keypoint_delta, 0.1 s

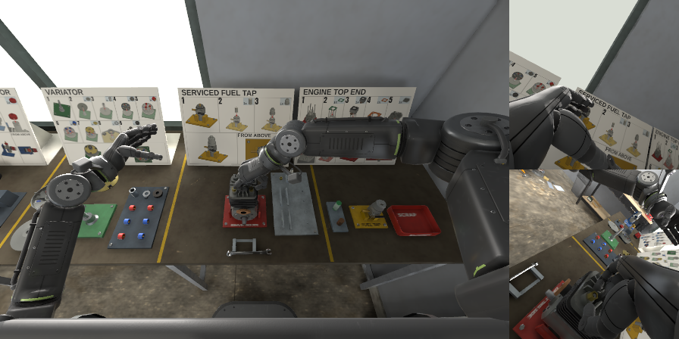R -9 497 304, 0 100 0, -99 0 -13, 12, tips 14 22 91, 14 56 91, 6 36 62, -8 34 55, -18 33 50. L -255 378 376, 90 22 38, 35 17 -92, 81, tips 13 10 103, 18 -89 104, 3 -89 105, -11 -90 102, -24 -88 86. Base. Head 0 53. Camera 677, 0 80 60, 100 0 0

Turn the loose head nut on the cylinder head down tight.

R500500500496500501505500500t500501500i500498500m500500500r500500500l500500500 L500500500500500499500500499 B500500500
